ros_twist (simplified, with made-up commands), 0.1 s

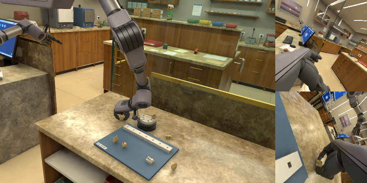R 89 -379 16, 45 7 -89, 5 99 10, 7, tips 14 30 124, 22 61 125, 5 44 69, -11 40 61, -27 37 56. L 422 217 310, 80 -37 -47, -43 -90 -3, 96, tips 15 12 123, 26 -105 124, 5 -106 125, -16 -106 122, -40 -102 103. Base. Camera -833 -629 580, 91 17 -39, 22 -97 9

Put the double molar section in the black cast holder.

right_twist: {linear: {x: 0.000, y: 0.000, z: 0.020}, angular: {x: 0.00, y: 0.00, z: 0.00}}
right_gripper: {position: 0.000}
right_thumb: {thumb_x: 0.000, thumb_y: 0.000, thumb_z: 0.000}
right_index: {index_x: 0.000, index_y: 0.000, index_z: 0.000}
right_middle: {middle_x: 0.000, middle_y: 0.000, middle_z: 0.000}
right_ring: {ring_x: 0.000, ring_y: 0.000, ring_z: 0.000}
right_little: {little_x: 0.000, little_y: 0.000, little_z: 0.000}
left_twist: {linear: {x: 0.000, y: 0.000, z: 0.000}, angular: {x: 0.00, y: 0.00, z: 0.00}}
left_gripper: {position: 0.096}
left_thumb: {thumb_x: 0.000, thumb_y: 0.000, thumb_z: 0.000}
left_index: {index_x: 0.000, index_y: 0.000, index_z: 0.000}
left_middle: {middle_x: 0.000, middle_y: 0.000, middle_z: 0.000}
left_ring: {ring_x: 0.000, ring_y: 0.000, ring_z: 0.000}
left_little: {little_x: 0.000, little_y: 0.000, little_z: 0.000}
cmd_vel: {linear: {x: 0.000, y: 0.000}, angular: {z: 0.00}}
